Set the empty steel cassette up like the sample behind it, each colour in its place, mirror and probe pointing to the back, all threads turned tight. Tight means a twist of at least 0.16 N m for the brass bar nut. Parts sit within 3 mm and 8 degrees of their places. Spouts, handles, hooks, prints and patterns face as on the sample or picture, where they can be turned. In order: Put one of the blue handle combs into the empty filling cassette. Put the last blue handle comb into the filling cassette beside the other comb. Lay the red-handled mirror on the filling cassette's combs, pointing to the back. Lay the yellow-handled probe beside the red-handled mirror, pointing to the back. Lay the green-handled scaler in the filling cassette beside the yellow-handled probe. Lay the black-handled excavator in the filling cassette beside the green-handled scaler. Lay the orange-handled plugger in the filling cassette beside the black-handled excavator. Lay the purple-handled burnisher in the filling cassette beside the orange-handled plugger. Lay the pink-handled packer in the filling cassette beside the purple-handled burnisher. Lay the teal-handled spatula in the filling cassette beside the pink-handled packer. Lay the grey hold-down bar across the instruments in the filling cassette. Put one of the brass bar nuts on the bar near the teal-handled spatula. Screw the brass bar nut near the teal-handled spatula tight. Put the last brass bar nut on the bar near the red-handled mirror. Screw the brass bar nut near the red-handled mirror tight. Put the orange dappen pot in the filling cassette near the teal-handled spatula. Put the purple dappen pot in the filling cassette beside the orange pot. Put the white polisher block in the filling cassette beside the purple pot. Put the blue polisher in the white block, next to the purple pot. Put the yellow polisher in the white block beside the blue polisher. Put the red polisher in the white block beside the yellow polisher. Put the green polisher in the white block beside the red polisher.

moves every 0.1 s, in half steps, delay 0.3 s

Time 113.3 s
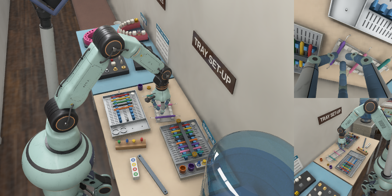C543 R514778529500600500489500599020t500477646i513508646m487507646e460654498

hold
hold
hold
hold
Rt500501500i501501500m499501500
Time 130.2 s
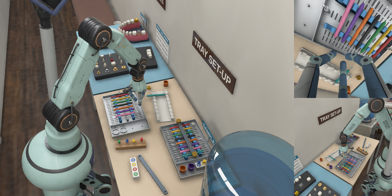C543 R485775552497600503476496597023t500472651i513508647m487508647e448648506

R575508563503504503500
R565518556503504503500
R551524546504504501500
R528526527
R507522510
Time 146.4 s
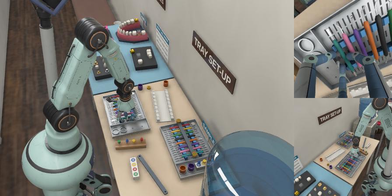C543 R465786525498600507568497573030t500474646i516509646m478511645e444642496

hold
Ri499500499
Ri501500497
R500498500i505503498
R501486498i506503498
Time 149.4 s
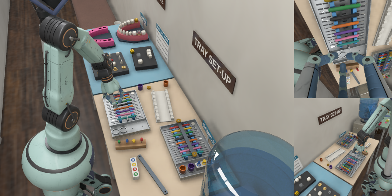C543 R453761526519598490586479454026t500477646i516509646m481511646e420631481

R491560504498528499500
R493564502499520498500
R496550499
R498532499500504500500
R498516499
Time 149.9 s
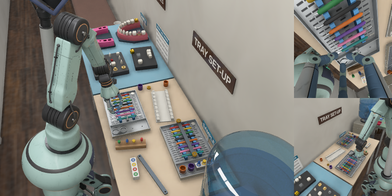C543 R450775526517597482570475433026t500477646i516509646m481511646e428637499

R500504500
hold
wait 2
Rt500509500i513507500m487508500
hold
Ri513508500m486508500
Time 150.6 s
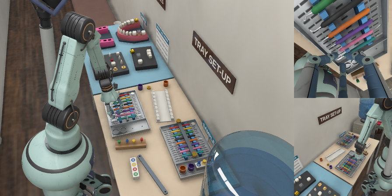C543 R450779526517597482569475432026t500477646i516509646m481511646e431639503

Ri512507500
hold
hold
hold
hold
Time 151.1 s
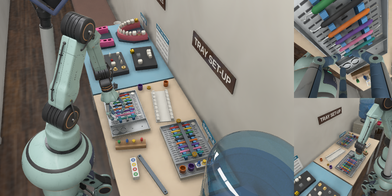C543 R450779526517597482569475432046t500486646i533519646m465520647e431639503

hold
R501506498
R501512498501498498500
R502516499
R504516501
R508510502
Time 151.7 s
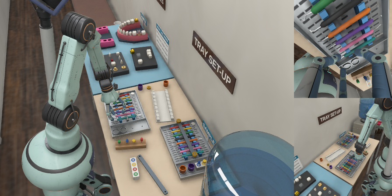C543 R450781526518597482569475432048t500486646i536520646m465520647e431640504

R510502503
R506492502
R500486500
R498484499
R498486499
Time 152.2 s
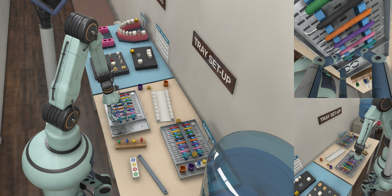C543 R451782526518597482569475432048t500486646i536520646m465520647e433641505

R500492500
hold
hold
R497490503
R493484508
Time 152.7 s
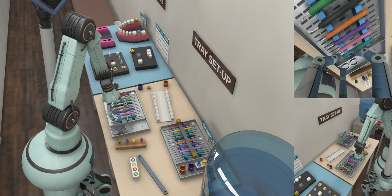C543 R451779526518597482569475432048t500486646i536520646m465520647e431639503

R489488524505502504500
R486496540508502509500
R487504546507500510500
R488512540508500509500
R492514529508500507500
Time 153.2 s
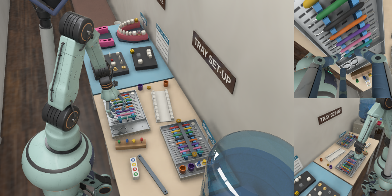C543 R449777531515598485569479431048t500486646i536520646m465520647e430638502

R495508517
R498504508
hold
R500500500
hold
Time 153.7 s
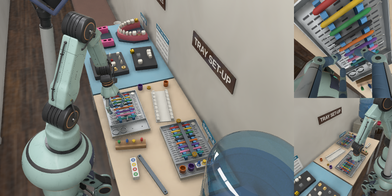C543 R447780538511599490570485430048t500486646i536520646m465520647e431640506

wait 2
R500506500501500502500
R499514498
R499518498
R502516501
R508508502
R510502503
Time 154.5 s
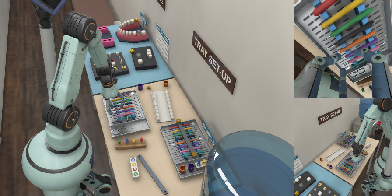C543 R447781538509599490570486430048t500486646i536520646m465520647e432641507

R506494502
R500486500
R498484499
R498486499
R500490500
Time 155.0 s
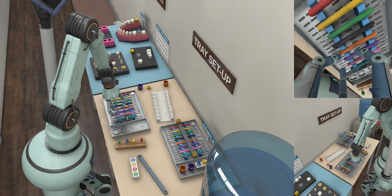C543 R448782539509599490570486430048t500486646i536520646m465520647e432641507

hold
hold
hold
R497504497
R493508496
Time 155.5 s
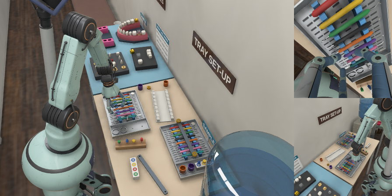C543 R448780539509599490570486430048t500486646i536520646m465520647e431640505

R492512498
R498514501
R504512501
R506510502
R508506502
R510502503
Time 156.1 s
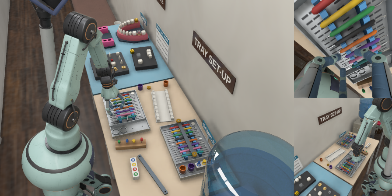C543 R447782538509599490570486430048t500486646i536520646m465520647e432642508

R508500502
Rt500500501
R499494498t500501501
R496486499t500501501
R496484499
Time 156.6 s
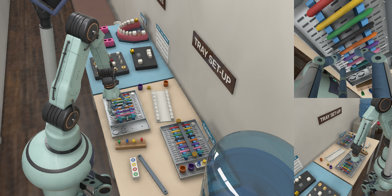C543 R449783539509599490570487430048t500486646i536520646m465520647e433642508

R498484499
Rt500500499
hold
hold
Rt500499500
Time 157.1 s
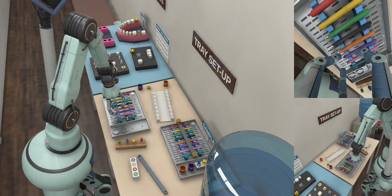C543 R448780539510599490570487430047t500487647i536520646m465520647e432640505

R500498500500498500500
R499486502
R497478503500496500500
R495482509500482500500
R494492513500470500500
R496498515500464500500
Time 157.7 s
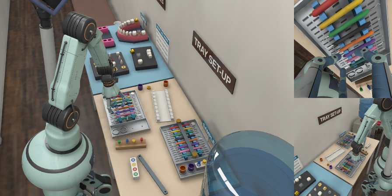C543 R448778539510599490571486431048t500486647i536520646m465520647e430639503

R496500513500462500500
R496500513500462500500
R494500515500462500500
R496502515500462500500
R496502513500462500500
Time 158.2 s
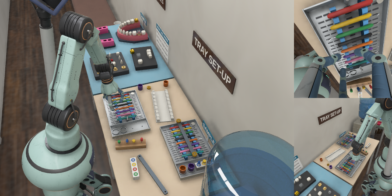C543 R447776542512599494588486455048t500486647i536520646m465520647e429639503

R496502513500462500500
R494502513500462500500
R496502515500462500500
R496502513500462500500
R496502513500464500500
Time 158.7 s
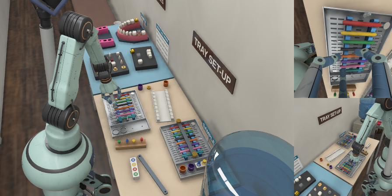C543 R446777546513599498598486489048t500486647i536520646m465520647e428639504

R494502513502464501500
R496502513502462501500
R496502513500462500500
R496504513500462500500
R496504515500462500500
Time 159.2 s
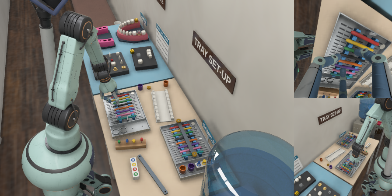C543 R444777550513599504596487524048t500486647i536520646m465520647e428639505

R496502515501464498500
R496502513500464500500
R496502513500462500500
R496504513500462500500
R496504513500464500500
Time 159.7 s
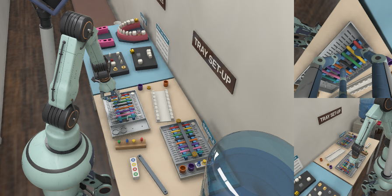C543 R443778554512599508581486556048t500486647i536520646m465520647e428640507

R496504513500464500500
R496502513500462500500
R496502513500462500500
R496502513500462500500
R496504513500464500500
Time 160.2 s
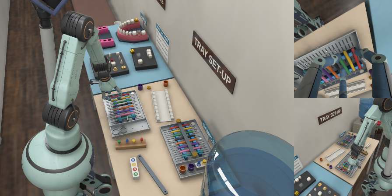C543 R442779558508599511556486581048t500486647i536520646m465520647e429641508

R497504512500470500500
R497502510500476500500
hold
R499500502502496501500
hold
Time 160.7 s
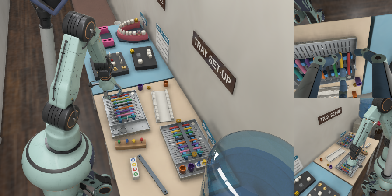C543 R441780562504599513528486595048t500486647i536520646m465520647e430642510

hold
hold
R496506499
R494514498499500502500
R498518499
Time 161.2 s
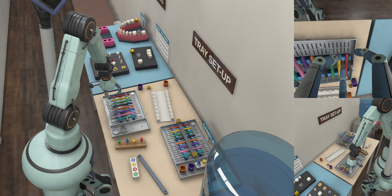C543 R441780562503599514524485596048t500486647i536520646m465520647e430642510

R501518502
R508510502
R512504503
R510500503
hold
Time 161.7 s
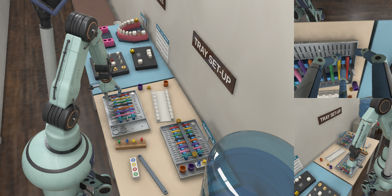C543 R441783562502599514525486596048t500486647i536520646m465520647e432644513

R498494499
R496488499
R499484498
R500484500
R500490500
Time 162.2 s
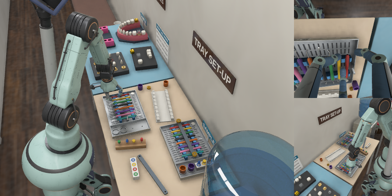C543 R441782562502599514525486596048t500486647i536520646m465520647e432644512

hold
hold
R501488498500498500500
R501476496500494500500
R507474496500482500500
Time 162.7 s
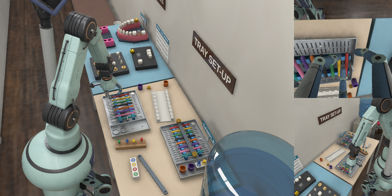C543 R441780562502599514525486596048t500486647i536520646m465520647e431642510

R514480496502470501500
R517486499502466499500
R517492499502464499500
R517494499502464501500
R517496499502464501500
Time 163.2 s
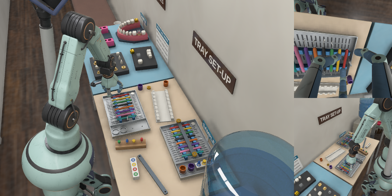C543 R444774562500599515506485599048t500486647i536520646m465520647e430640505

R517496499502464499500
R517498499502464499500
R517498499502464501500
R516500501502464501500
R516500501502464501500
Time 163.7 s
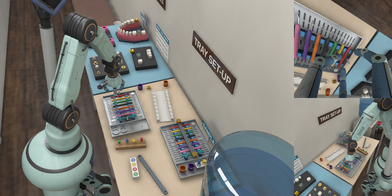C543 R448773561495598517473483595048t500486647i536520646m465520647e433640504

R516502501502464501500
R517502499502464501500
R517502499502466501500
R516500501502466501500
R516502501502464501500
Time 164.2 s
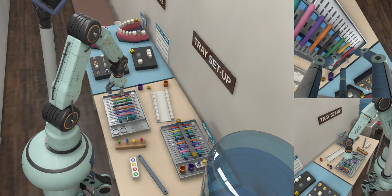C543 R453773561488598515443480580048t500486647i536520646m465520647e436642505

R518504501502464501500
R518504501502464501500
R516502501502464501500
R517504499502464501500
R516504501502466501500
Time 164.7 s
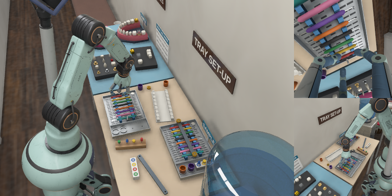C543 R457774561482598512420478556048t500486647i536520646m465520647e440645507

R516504501499466502500
R516504501499464502500
R518506501501464502500
R516508501501466502500
R516506501500466500500
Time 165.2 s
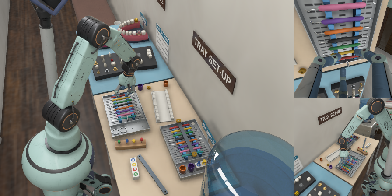C543 R462775561477597507406476526048t500486647i536520646m465520647e444648509

R516506501500464500500
R516508501501464502500
R518512501501466502500
R516512501499468502500
R512514501499474502500
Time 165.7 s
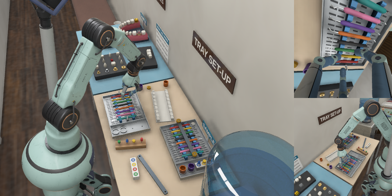C543 R466777561474597499404474493048t500486647i536520646m465520647e448652513

R508514500500482500500
R504508501500492500500
hold
hold
hold
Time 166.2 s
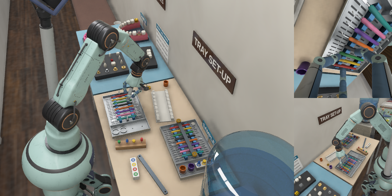C543 R469780561474596494407473474048t500486647i536520646m465520647e451656516

hold
R501504498498500499500
R499510498495500496500
R498514499
R496516499
R492510498
R488504497
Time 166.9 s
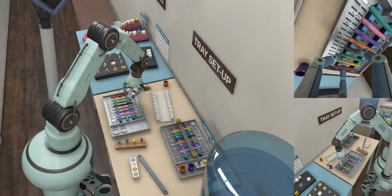C543 R469781561475596492407474475048t500486647i536520646m465520647e451657518

R490500497
hold
R502494501t500501500
R504486501
R502482501
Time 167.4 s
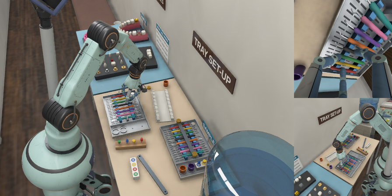C543 R467783560475597492407474475048t500486647i536520646m465520647e450657518

R500484500
Rt500499500
hold
hold
R502492501
